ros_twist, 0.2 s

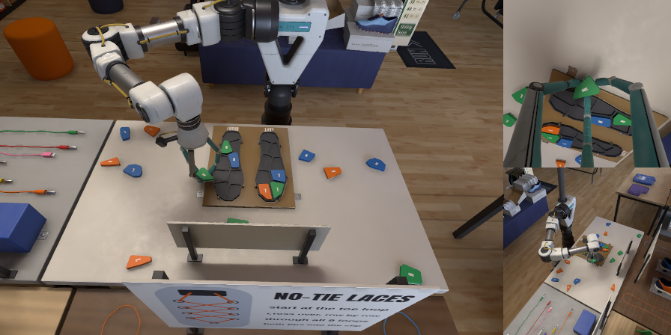R 464 -284 47, 2 6 -100, -99 13 -2, 35, tips 0 -22 199, 21 13 199, -21 13 199. Base. Camera 992 -161 733, -63 3 -78, 1 100 3

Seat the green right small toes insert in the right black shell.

twist: {linear: {x: 0.059, y: 0.128, z: -0.005}, angular: {x: 0.14, y: 0.07, z: -1.65}}
gripper: {position: 0.020}
thumb: {thumb_x: 0.000, thumb_y: 0.000, thumb_z: 0.000}
index: {index_x: 0.000, index_y: 0.000, index_z: 0.000}
middle: {middle_x: 0.000, middle_y: 0.000, middle_z: 0.000}
cmd_vel: {linear: {x: 0.000, y: 0.000}, angular: {z: 0.00}}
